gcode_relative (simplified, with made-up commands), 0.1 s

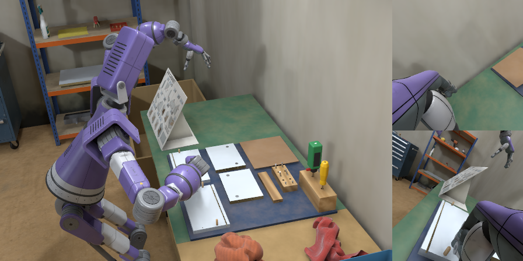R 355 -112 906, -5 34 -94, 13 94 33, 0, tips 21 44 80, 17 49 125, 6 44 75, -10 40 66. L 504 364 1198, 0 0 -100, -100 1 0, 96, tips 15 12 123, 21 -106 124, 4 -106 125, -13 -107 122. Base. Camera 135 -1660 1999, 14 86 -49, 98 -20 -6

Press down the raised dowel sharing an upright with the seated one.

T1 G91 G1 X10.3 Y-11.2 Z3.2
T1 M100 (index) 0.6 -1.5 -0.1
